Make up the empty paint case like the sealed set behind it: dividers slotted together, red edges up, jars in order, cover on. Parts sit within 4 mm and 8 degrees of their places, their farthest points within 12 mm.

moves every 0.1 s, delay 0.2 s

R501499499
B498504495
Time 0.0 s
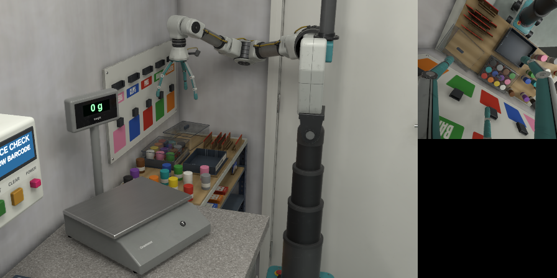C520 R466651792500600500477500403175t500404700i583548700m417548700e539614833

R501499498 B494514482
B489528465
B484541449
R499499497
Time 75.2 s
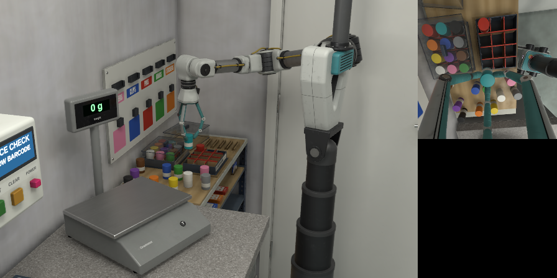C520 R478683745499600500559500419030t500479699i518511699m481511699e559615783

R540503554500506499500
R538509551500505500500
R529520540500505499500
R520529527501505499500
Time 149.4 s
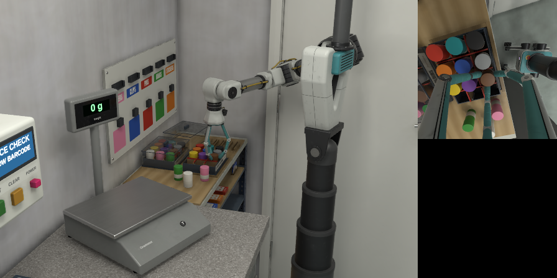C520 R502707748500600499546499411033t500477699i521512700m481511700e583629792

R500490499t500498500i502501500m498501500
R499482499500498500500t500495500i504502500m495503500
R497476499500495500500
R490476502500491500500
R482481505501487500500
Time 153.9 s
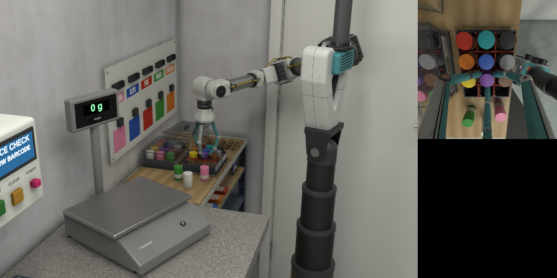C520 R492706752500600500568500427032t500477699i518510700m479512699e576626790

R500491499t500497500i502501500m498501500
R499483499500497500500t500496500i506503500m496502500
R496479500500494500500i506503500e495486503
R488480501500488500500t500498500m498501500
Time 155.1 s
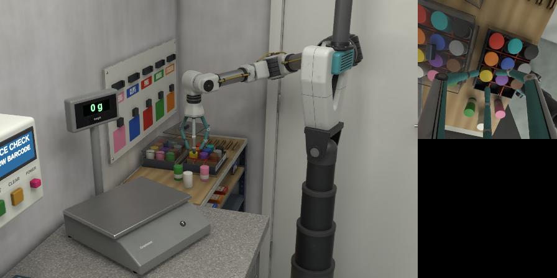C520 R481702755500600500587500451046t500471699i525515699m475515699e567621786

hold
hold
hold
Rt500502500i498499500m502498500
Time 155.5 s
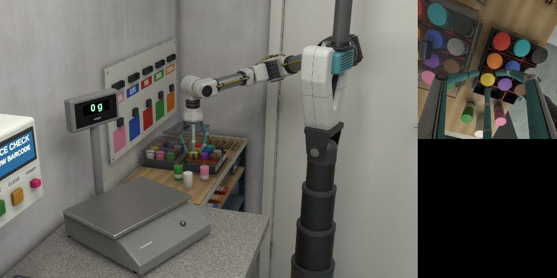C520 R481706755500600500589500454046t500471699i525515699m475515699e567622785

Rt500504500i496498500m504497500
Ri496498500
Rt500504500i496498500m504498500
Rt500504500i496498500m504498500
Rt500504500i496498500m504498500
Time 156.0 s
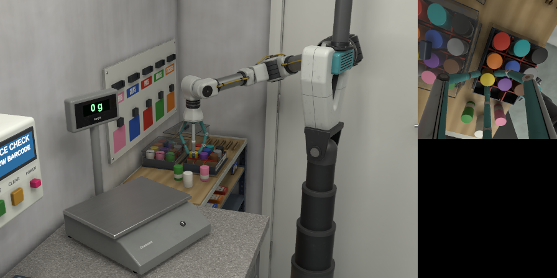C520 R481706755500600500589500454038t500475699i522513699m478512699e567622785

Rt500504500i499500500m501500500
Rt500502500i496498499m504498499
Rt500507498i489494496m511494496
Rt500511496i483489494m518490494
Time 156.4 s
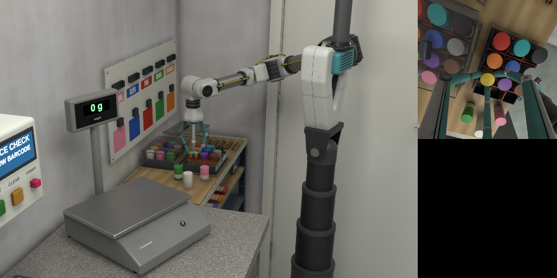C520 R481706755500600500589500454033t500478699i520512700m480512700e567622785

Rt500513496i482489494m518490494
Rt500512496i482490494
hold
Rm517490494
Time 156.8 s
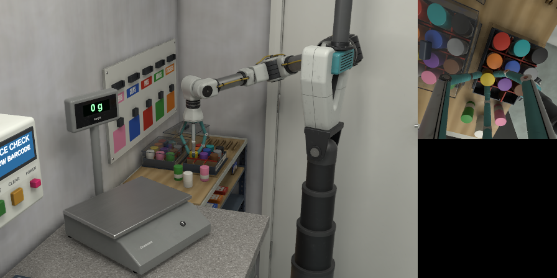C520 R481706755500600500589500454030t500479699i519511699m481511699e567622785

R500498499
R500498500
R501498501
R501499501
hold
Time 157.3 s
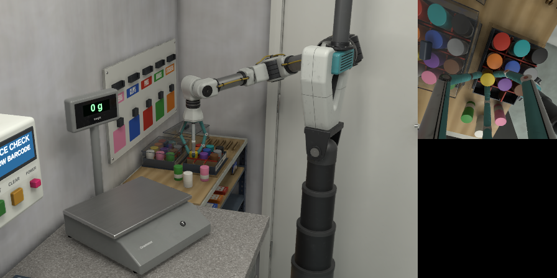C520 R481706755500600500589500454030t500479698i519511699m481511699e567622785

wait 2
R500499499t500508498i486493496m513493496
Rt500503499i495498499m505498499
Rt500499500i501500500m499500500
Rt500499500i501500500m499501500
R500495499t500498500i502501500m499501500
R501490498t500498500i502501500m498501500
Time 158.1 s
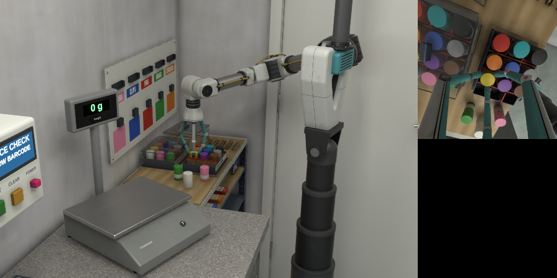C520 R481706756500600500589500454032t500478699i520511700m480511700e567622786

R500483496500501500500t500494500i505503500m495503500
R500479490500504500500t500492501i506504500m493504500
R499480478500509500500i505503500
R498485463500513500500
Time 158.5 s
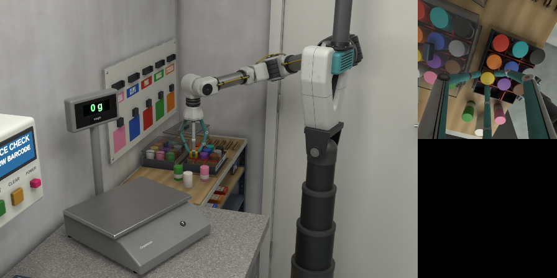C520 R481704755500600500589500454039t500475699i523513700m478513700e567621786

R496492449500516500500t500499500
R495496439500517500500t500499500
R495499434500517500500
R495499432500517500500e474509472
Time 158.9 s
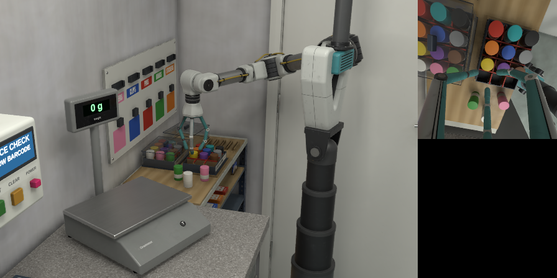C520 R480699748500600500583500445051t500469700i528516700m472516700e564621784

R495500432500517500500
R495500435500517500500
R496503443500517500500
R497506452500517500500
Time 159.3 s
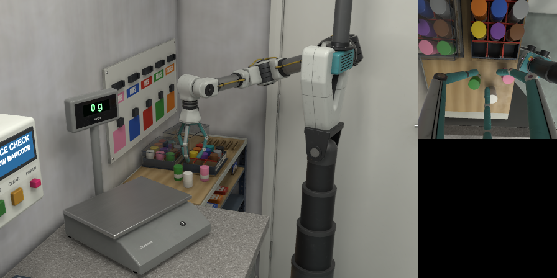C520 R478698724500600500569500428052t500468700i528516700m472516700e555625774

R498508468500516500500
R500509480500514500500
R500506491500509500500
hold
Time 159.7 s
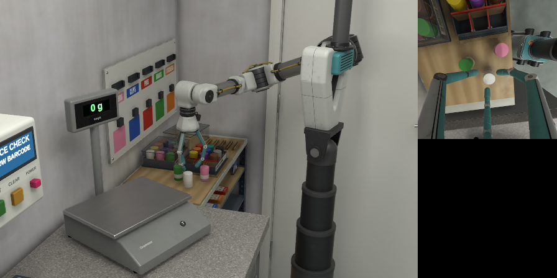C520 R477700707500600500553500415052t500468700i528516700m472516700e548628764

R500500499
hold
hold
hold
R500502498t500503500i498499500m502499500
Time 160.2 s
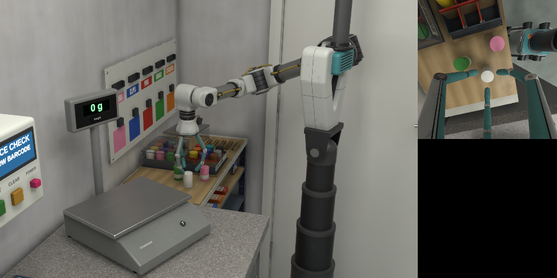C520 R477702705500600500546500411052t500468700i528516700m472516700e548630763

R500505498t500504499i495497499m505497499
R500510498t500502500i498499500m502499500
R500514498
R500514498
R500511498
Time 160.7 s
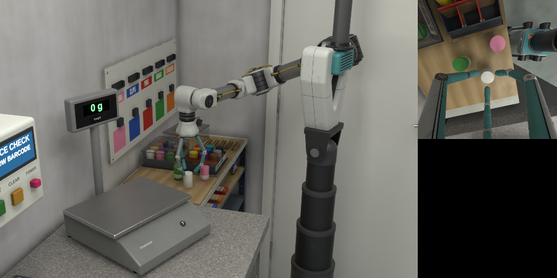C520 R477704705500600500547500411045t500471699i525514699m475514699e548631762

hold
hold
hold
hold
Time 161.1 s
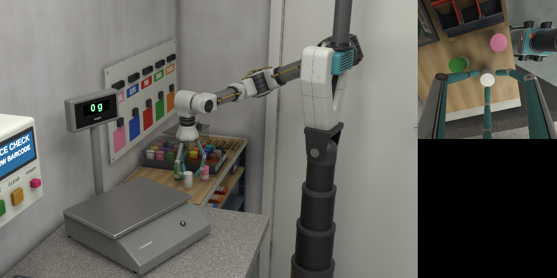C520 R477708705500600500546500411046t500470699i525515700m475515700e549633761

Rt500505500i496497500m504497500
hold
Rt500505500i495497500m505497500
Rt500505500i495498500m505498500
Rt500505500i495498500m505498500
Rt500501500i499500500m501500500
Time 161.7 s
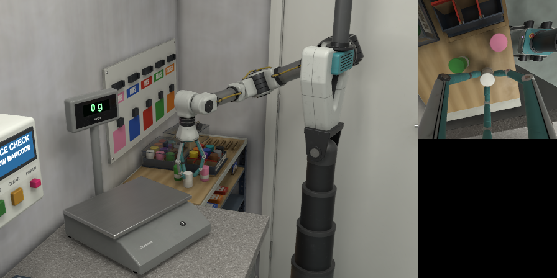C520 R477708705500600500547500411037t500475699i522512700m478512700e549633761

Rt500504498i493496497m507496497
Rt500510497i486492495m514492495
Rt500514495i482489493m518489493
hold
R500496499t500513496
R500491499t500512497
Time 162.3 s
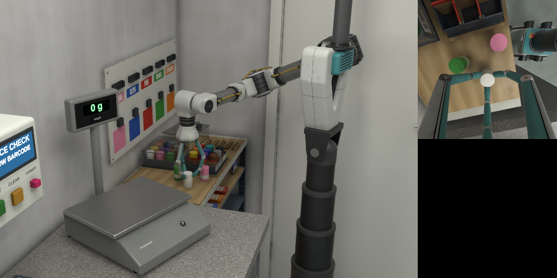C520 R477708705500600500547500411030t500479699i519511699m481511699e549633761

R500480499m518490494
R500468501
R500457508
R501451518
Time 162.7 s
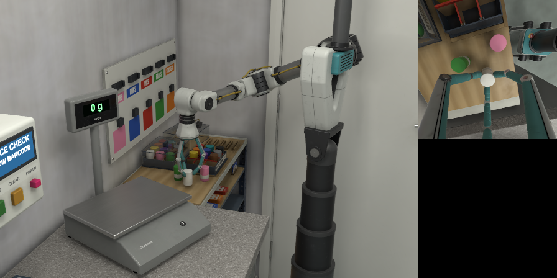C520 R477705705500600500547500412030t500479699i519511699m481511699e549632762

R501457534
R502472549
R502489562
R502501568
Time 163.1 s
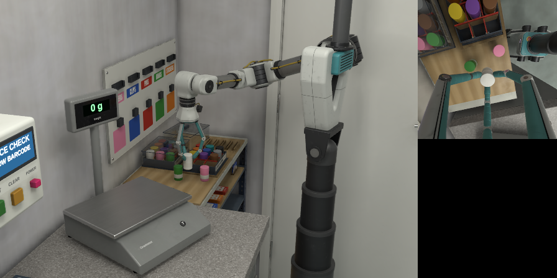C520 R477691710500600500547500412030t500479699i519511699m481511699e549625767

R502506566
R502509557
R501511543
R501512527
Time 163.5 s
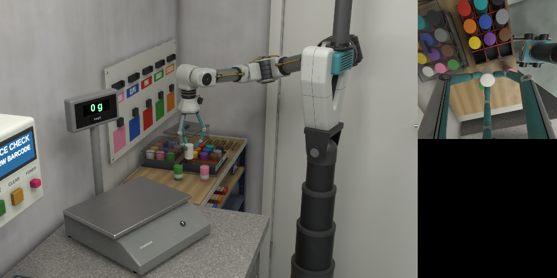C520 R477690732500600500546500411030t500479699i519511699m481511699e557622777

R500510513
hold
R500502500
hold
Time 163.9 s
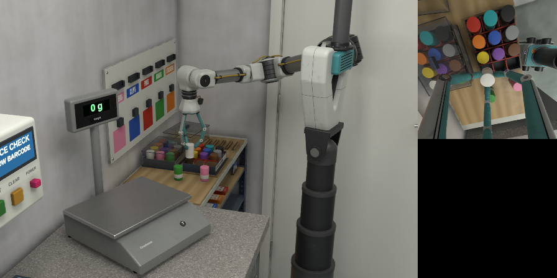C520 R477694744500600500547500411030t500479699i519511699m481511699e561623781

hold
hold
R501502498
R501506498
R501513499499500500500i482491494
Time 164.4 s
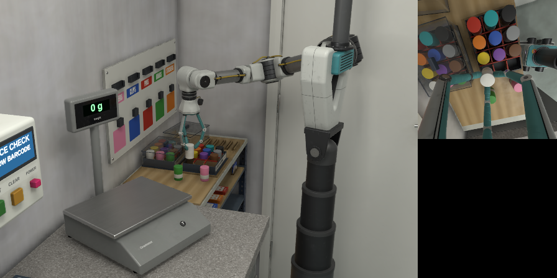C520 R477694745500600500547500411030t500479699i519511699m481511699e562623781

R500519499
R500523499
R500524499
R501520498
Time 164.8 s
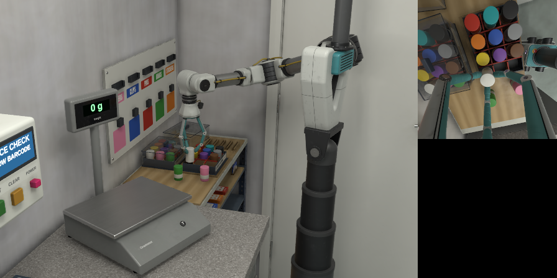C520 R477699745500600499546499411030t500479699i519511699m481511699e562625781

R500514499
R500507499
hold
hold
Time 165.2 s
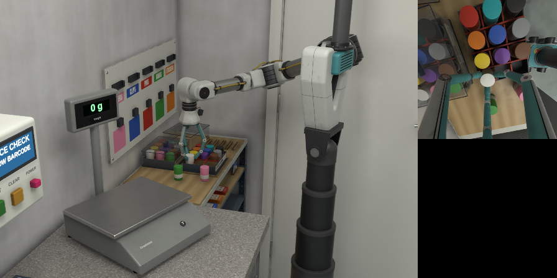C520 R477706745500600499547499411030t500479699i519511699m481511699e563628779

hold
R501499499t500509498i486492496m514493496
R501500499t500503500i495497499m505498499
Rt500499500i501500500m499500500
R500499498t500499500i501501500m499500500e499496501
R500495498t500498500i501501500m499501500
R501489498t500498500i502501500m498501500
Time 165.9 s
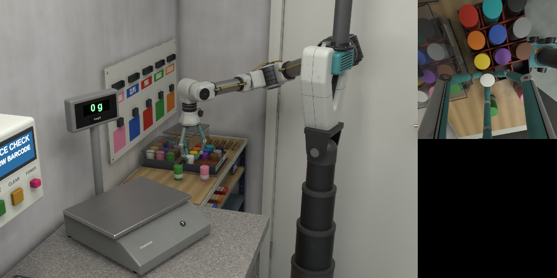C520 R477707745500600499547499411032t500478699i519511700m481511699e563629779

R502482496t500494500i505503500m495503500
R505478492t500490500i509505500m491505500
R511480480
R519485467
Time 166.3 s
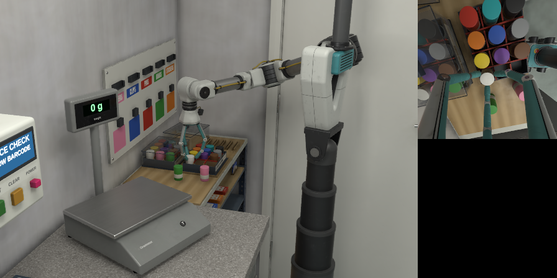C520 R478704744500600499547499411039t500474699i522513700m478513700e563627780

R527492454
R531496448
R529501450
R525504458
